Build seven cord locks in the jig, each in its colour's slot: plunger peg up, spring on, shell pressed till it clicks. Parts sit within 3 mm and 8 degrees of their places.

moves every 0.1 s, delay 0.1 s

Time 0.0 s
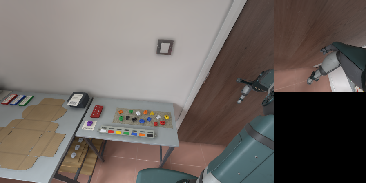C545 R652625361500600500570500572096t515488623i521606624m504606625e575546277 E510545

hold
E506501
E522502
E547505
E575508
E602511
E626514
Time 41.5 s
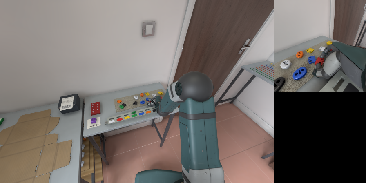C544 R523671394444569545563500578015t517525607i517567608m507544567e539558308 E507544

R501486501495495492500i501496499
R502490503486485479500
R503494505482476470500
R504496505483470468500
R504497504488467469500
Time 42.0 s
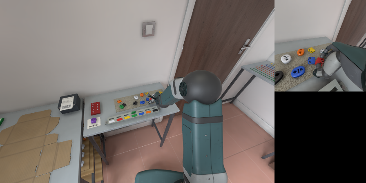C544 R524668395462591518541499591015t517525607i518566608m507544568e540553302 E507544

R503498503492464470500
R503499503497462470500
R502500503501460471500
R502500503505460471500
R502501503509461471500
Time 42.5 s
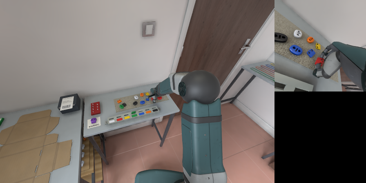C544 R528667396512599502474501597015t517525607i518566608m507544568e539554304 E507544

R502501502514463471500
R503501502519466471500
R503503502520473475500
R503508501517482481500t500501499
R502509500511489488500
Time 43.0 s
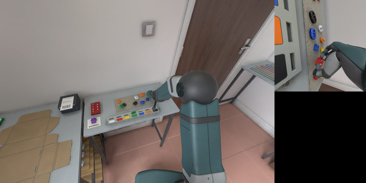C544 R531667399544577546425503566015t517525607i518566608m507544568e537555304 E507544

R501505500
R500501500501499499500
hold
hold
Rt500501500i500498500
Rt499500500i500499500
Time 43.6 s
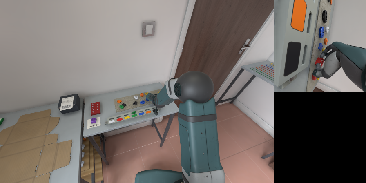C544 R531669399547570554421504562015t517525607i518566608m507544568e537556305 E507544

Rt500498500i500502500
Rt500495501i500505500
Rt499493500i499509499m500500502
Rt500496500i499507500m500500504
Rm500500505
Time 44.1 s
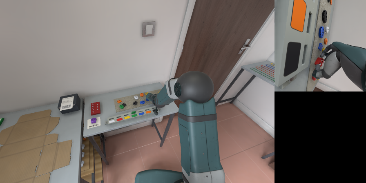C544 R531669399547570554421504562021t517521607i517571608m507544568e537556305 E507544

Ri499501500m500500504
R501499501495506506500
R502496502484517517500m500500502
R503495503479527526500
R503495503481533528500
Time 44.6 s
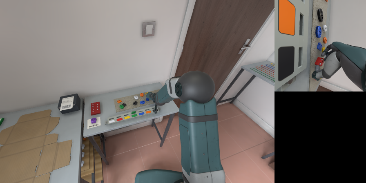C544 R531669399541584536432502573025t517519607i516575608m507543574e538555305 E507544

R503497503485536529500
R502498502489538528500
R503499502494539528500
R503500501498539528500
R502500501500531522500
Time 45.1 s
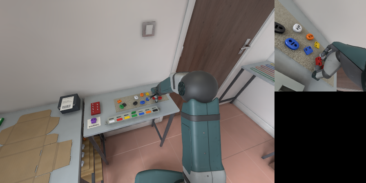C544 R531668399501600501492499600025t517519607i516575608m507543574e541556306 E507544

R501500500500515511500
R501500500500504503500
hold
hold
R501500499503512509500t501511500i502488500
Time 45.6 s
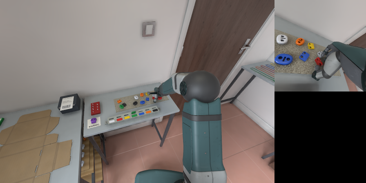C544 R531668399486599502513500599025t517519607i516575608m507543574e541556305 E507544

R501501498505523518500
R502502498508527523500i501489500
R502503498511526524500t500505500i500498500
R502504498514524524500t499496499i500499499m500500499
R501504498515520523500t499497500i500499500m499500500
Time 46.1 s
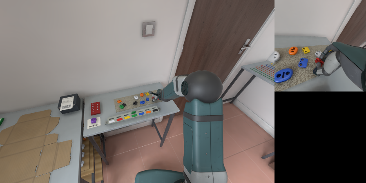C544 R531669399461589522547499588008t518530607i518563608m507543574e542555305 E507544

R501503498510512515500t500500499
hold
Rt501504500
R500500500500500500500t500501500i500498499m500500499
Rt500502500i500499500m501500500
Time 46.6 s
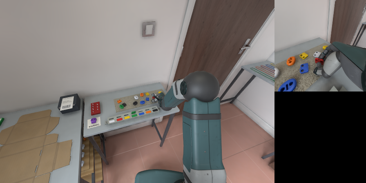C544 R530669399449575542564500577007t518530606i518562608m506543574e542557307 E507544

Rt500501499i500498499m500500499
Rt500504500i501495500m500500501
Rt500504500
Ri500495500
Rt500503500i500495500
Ri500495500
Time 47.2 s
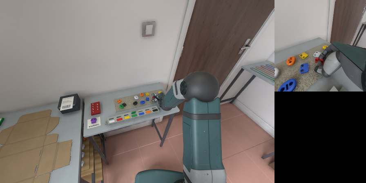C544 R530669399449575542564500577000t518535606i519556608m506543574e542557307 E507544

Rt500498500i501495500
Rt500499499i500499499m500501499
R500500501499499498500t500501498i500499498m500500497
R499500501492491489500
R499500501486483480500t500504499i500498499m500500497
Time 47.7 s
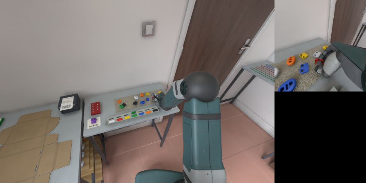C544 R530669399450577540562499578000t518535605i519553607m506543572e542557307 E507544

R500499501485476475500m500500497
R500499501487473474500m500500497
R499499501491471475500m500500497
R499499501494471477500t501502500m500500497
R500500500497481486500m500501498
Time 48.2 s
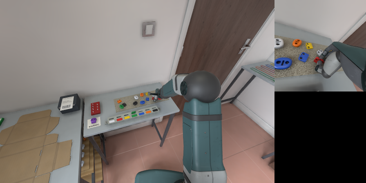C544 R531670399481598505520499598000t517536606i519554608m506543568e542556306 E507544

R500500500499493495500
R500500500
hold
Rt500503499i501496499
Rt500504498i501495498m500500498
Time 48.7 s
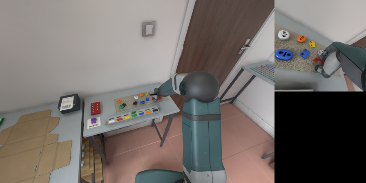C544 R532670399490599501509500600000t518536606i519554608m506544566e541556306 E507544

hold
R500496500t501505498i501495497m500500497
R499491499m500501498
R491485494500499500500
R480481487500497501500
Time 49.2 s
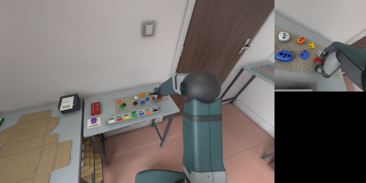C544 R530666397489599501508500600000t518536606i519553608m506545563e541554304 E507544

R465482477501495502500
R453486469501494503500
R447491466501492503500
R445494465501491503500
R443496464501491504500
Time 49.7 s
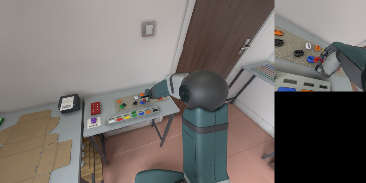C544 R507660382485599502496497600000t518536606i519553608m506545563e534547292 E507544

R442498463500491504500
R442500463500490504500
R442502464500490504500
R443504465500490504500
R446506466500490504500
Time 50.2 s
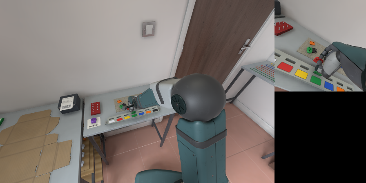C544 R479660364479598500479496598000t518536606i519553608m506545563e526544285 E507544

R460507474500493503500
R475508484500496502500
R487510492500498501500
R494510497
R498506499
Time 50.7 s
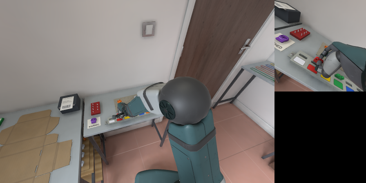C544 R467664356476597498471495596000t518536606i519553608m506545563e521546285 E507544

hold
hold
R500501500500500500500
hold
R501501500500501501500
R501502501
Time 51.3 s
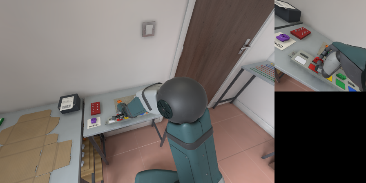C544 R467665356476597498471495596000t518536606i519553608m506545563e520547286 E507544

R501504501500501501500
R500505500
R500505499
R499505500
hold
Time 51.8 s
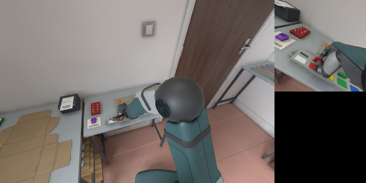C544 R467667356474597498473494596000t518536606i519553608m506545563e520547287 E507544

R499501500
hold
hold
R500500500
hold
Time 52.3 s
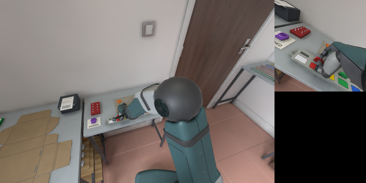C544 R466668356474597498473494596000t518536606i520553608m506545563e519548287 E507544

hold
hold
R500500500
hold
hold
hold
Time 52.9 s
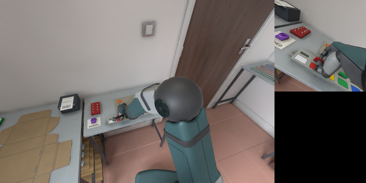C544 R466668356474597498473494596000t518536606i520553608m506545563e519548287 E507544

R500501500t501504498i500496498
Rt500501499i500499499
Rt500499500i500501500
R499500500t500497501i500503500
R500491500t500495501i500505500
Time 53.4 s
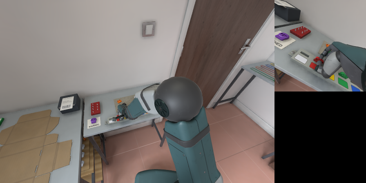C544 R466668356474597498473494596000t518535606i519554608m506545563e519548287 E507544

R498482501501498499500
R488481503502492495500t500499500i499505500m500499504
R475487505503484489500m500498507
R460492509506474484500m500498507
R449495510510466481500m500500506
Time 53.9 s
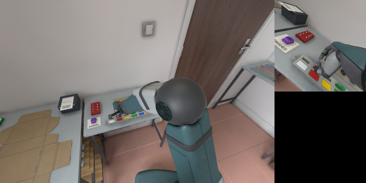C544 R460661358485599498456495590004t518532607i518560608m506544568e519546285 E507544

R442498510514463481500m500500502
R440500510516462482500m500500502
R441503509518464485500m500500502
R444507508519467488500
R453512507517474492500m500500502
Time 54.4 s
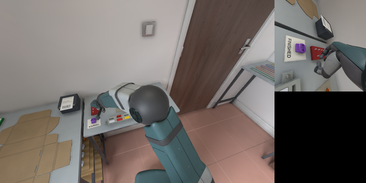C544 R428661365512595530407500537004t518532607i518561608m506543573e502559291 E507544

R465514505513482495500
R481510502508491499500
R493504500503497500500
R499500499
hold
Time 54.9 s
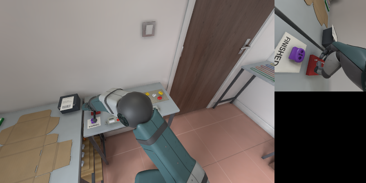C544 R419665367510590543402501521004t518532607i518561608m506543574e496565293 E507544

hold
R499502500
R497504500
R497506500
R499506500
R500504500
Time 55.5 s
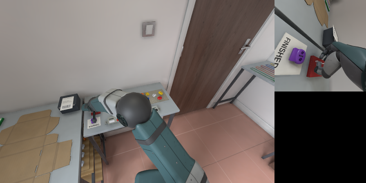C544 R418667367509590543402500521004t518532607i518561608m506543574e495567294 E507544

hold
hold
hold
Rt500505500i500495500
hold
Ri501495500
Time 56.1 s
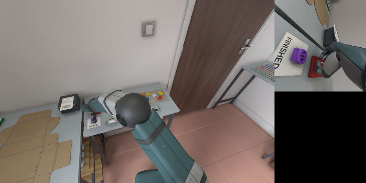C544 R418668367509590543402500521001t518534607i518559608m506543574e495567294 E507544

Ri501495500
Rt500501500i501495500
Rt500497500i500499500
Rt500499498i500499498m500500499
Rt500501498i500499498m500500497
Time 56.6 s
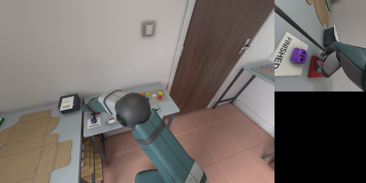C544 R418668367509590543402500521000t517536606i519554608m506543574e495567294 E507544

R501498500t500503499i500497499
R501493500m500500497
R505486498501500500500m500500497
R514478496m500500497
R530475493502502500500m500501498
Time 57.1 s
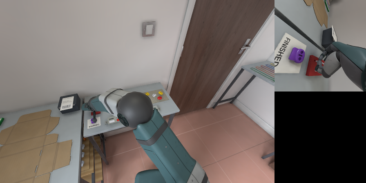C544 R421662366509590544402500521000t518537606i519552608m507543569e498562292 E507544

R547477490502503501500
R559484487503504501500i500498499
R564490486503504500500t500502499
R565496486503505500500
R564501486503506500500
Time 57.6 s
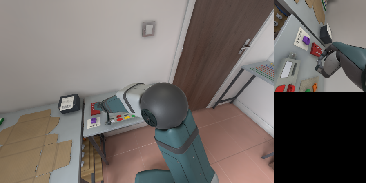C544 R446654360511587548404497526000t517537606i519552608m507544568e511549284 E507544

R554505489503505500500i500498499
R538508493502504499500t501503499i501497499m500500499
R521509497
R509509500
R503507501t500502499
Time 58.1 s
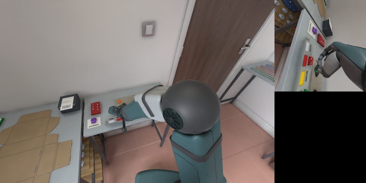C544 R466657356514585550406496533000t518537606i520552608m507544567e521543279 E507544

Ri500498498
Rm500500501
hold
hold
R500497502490510505500
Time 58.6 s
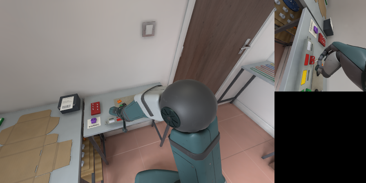C544 R467659356514585550406496533000t518537606i519552608m507544568e521544280 E507544

R500493503481520509500
R500491503477525510500
R500492502479524509500
R500495502487515506500
R500498501496506502500
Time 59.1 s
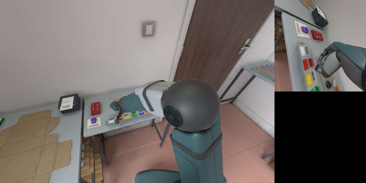C544 R466656356512598514424500565000t518537606i519552608m507544568e522543280 E507544

hold
R500500500500500500500
hold
R500501500
R501506500
R501510501
R500509502
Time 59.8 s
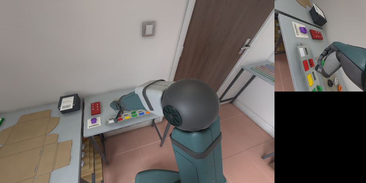C544 R466657356512598513425500566000t518537606i519552608m507544568e522544281 E507544

R500505502
R500503502
R500503502
R500504502
R500503500
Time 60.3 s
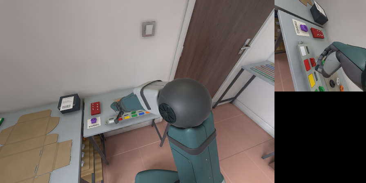C544 R466660357512598514425500566000t518537606i519552608m507544568e520545283 E507544

R500503499
R500503499
hold
hold
hold
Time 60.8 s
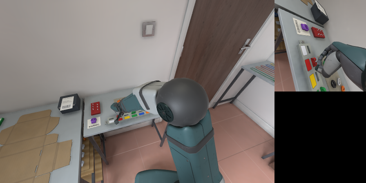C544 R466662357512598514425500566000t518537606i519552608m507544568e520546284 E507544

R501500500500501500500t500501499i500499499
Rt500501500i500499500
Rt500498500i500502500
R500499500500500500500t500495500i500505500
R500496500t500490500i499513500m500500502
